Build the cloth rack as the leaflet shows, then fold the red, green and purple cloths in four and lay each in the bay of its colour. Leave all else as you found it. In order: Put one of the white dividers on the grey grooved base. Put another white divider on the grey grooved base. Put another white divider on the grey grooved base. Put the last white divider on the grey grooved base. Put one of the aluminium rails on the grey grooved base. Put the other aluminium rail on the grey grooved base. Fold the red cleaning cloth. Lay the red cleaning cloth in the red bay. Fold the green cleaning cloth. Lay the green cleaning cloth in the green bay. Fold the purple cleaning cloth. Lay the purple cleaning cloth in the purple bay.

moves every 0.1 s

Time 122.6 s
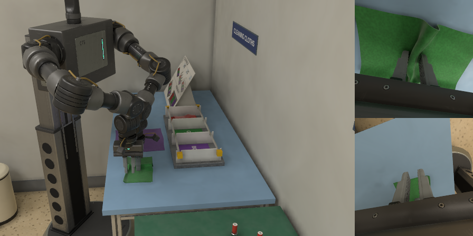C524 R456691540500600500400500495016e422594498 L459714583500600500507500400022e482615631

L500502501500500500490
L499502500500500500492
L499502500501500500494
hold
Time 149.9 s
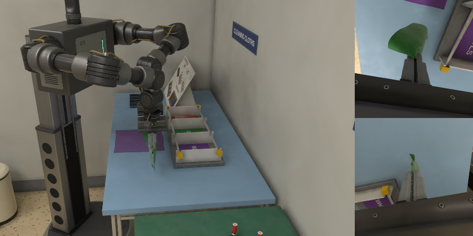C524 R477675560500600500401500488002e442580518 L472675600500600500599500512003e501578646

R475503497 L475504498
R468505496 L468505497
R467505496 L468504496
R468505496 L468504497
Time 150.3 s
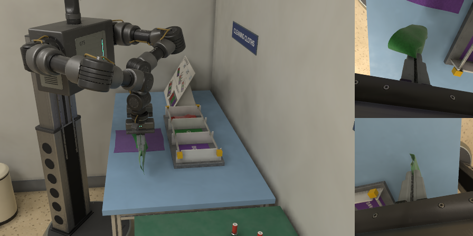C524 R464677559501600500401501488002e438582512 L459677599500600500599500512003e497581640

R469505497 L469505498
R469505497 L469505498e485504480
R469504497 L468505498
R468504496 L468504497
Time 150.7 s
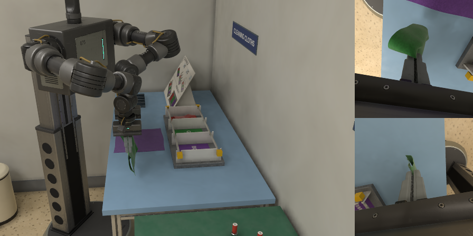C524 R451678558500600500401500488002e433584507 L447679598500600500599500512003e491583632

R471506496 L472506497
R488513498 L488513499
R507521500 L507521501
R518525501e507516508 L518525502
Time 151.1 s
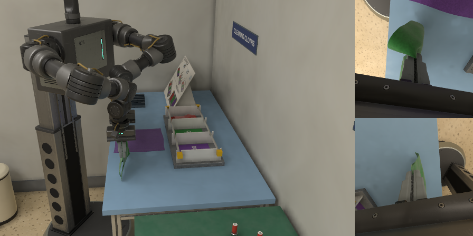C524 R448685557500600500401500488002e431589505 L443685597500600500599500512003e487589629

R521525501e508514509 L521525502
R521524501 L520523501
R520523500 L520523500
R521522499 L522522500
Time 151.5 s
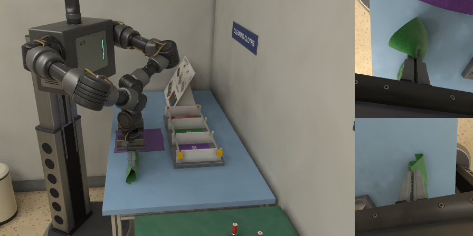C524 R457695557500600500401500488002e434596509 L452695597500600500599500512003e490596633

R523522499 L524522500
R525522500 L525522500e505510509
R525522500 L524522500e504510508
R523521499 L523522499e504516510
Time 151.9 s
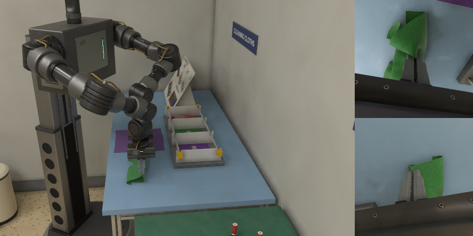C524 R467704557500600500401500488002e437602514 L462704597500600500599500512003e493600637

R521521499 L521521499e504521512
R520520499 L520521499e502520510
R519519499 L519519500
R512512499 L512512500
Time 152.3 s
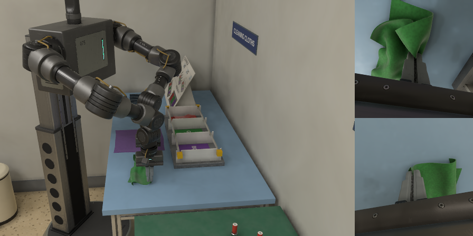C524 R474712556500600500401500488002e440607519 L469712596500600500599500512003e494608641

hold
hold
L499500500
hold
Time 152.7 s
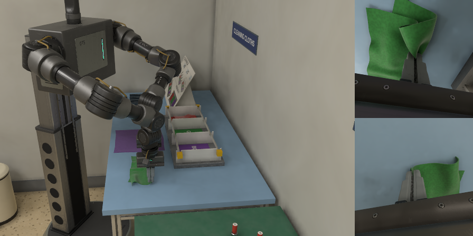C524 R475713556500600500401500488002e441608520 L470713596500600500599500512003e494609641

hold
R505496500 L505495501
R510491500 L510491502
R515491501 L514491504
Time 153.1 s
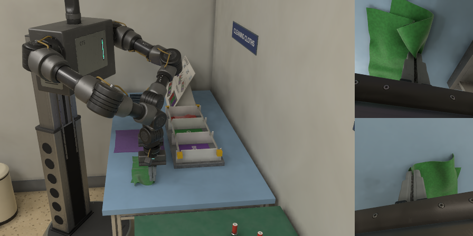C524 R478711556500600500401500488002e442607521 L473711597500600500599500512003e495607642

R517494501 L515494504
R518498502 L518498504
R518501502 L519501503
R516505501 L516505503
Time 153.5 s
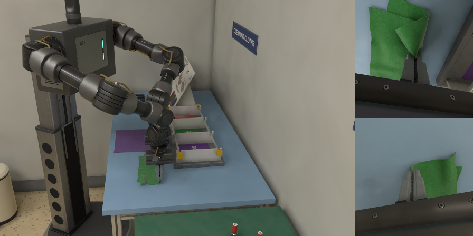C524 R485710557500600500401500488002e445606525 L480710598500600500599500512003e497606645

R513507501 L513508502
R508506500 L508507502
R503503500
hold
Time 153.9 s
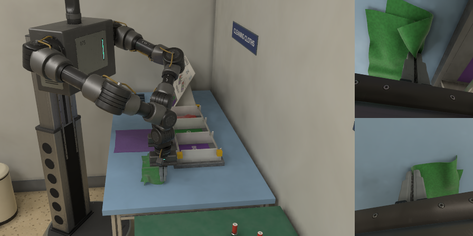C524 R488712557500600500401500488002e446608528 L483712598500600500599500512003e498607646

hold
R500500499500500500516 L500500500500499500516
R500500500
hold
